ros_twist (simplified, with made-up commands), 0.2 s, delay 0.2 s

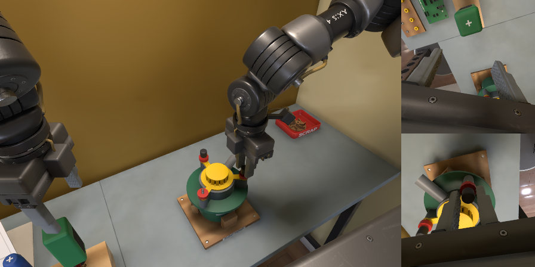R 409 -14 975, 1 0 -100, -100 -7 -1, 24. L 385 345 1094, 0 0 -100, 90 -43 0, 74. Camera 70 231 1432, 71 -29 -65, -41 -91 -4

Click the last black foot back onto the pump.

right_twist: {linear: {x: 0.002, y: -0.003, z: 0.035}, angular: {x: 0.00, y: 0.00, z: 0.00}}
right_gripper: {position: 0.036}
left_twist: {linear: {x: 0.000, y: 0.000, z: 0.000}, angular: {x: 0.00, y: 0.00, z: 0.00}}
left_gripper: {position: 0.074}
